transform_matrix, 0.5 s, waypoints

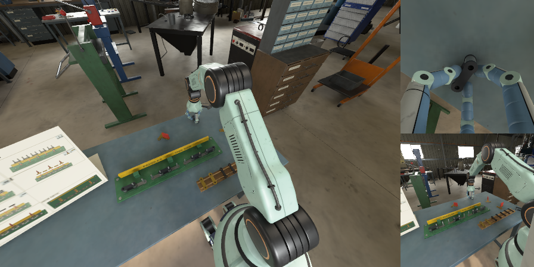R 592 -81 21, 0 0 -100, -32 95 0, 23, tips 0 -19 147, 17 10 147, -17 10 147. Base. Head -28 52. Camera 40 175 643, 54 -29 -79, -47 -88 0
matrix: -0.948 -0.317 0.001 0.592 -0.317 0.948 0.004 -0.081 -0.003 0.003 -1.000 0.021; gripper: 0.023; thumb: 0.000 -0.019 0.147; index: 0.017 0.010 0.147; middle: -0.017 0.010 0.147
base: 0.000 0.000 0.000
head: -0.489 0.907

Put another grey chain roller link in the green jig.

matrix: -0.949 -0.317 0.002 0.592 -0.317 0.949 0.004 -0.081 -0.003 0.003 -1.000 0.021; gripper: 0.010; thumb: 0.000 -0.018 0.147; index: 0.008 0.005 0.147; middle: -0.010 0.006 0.147
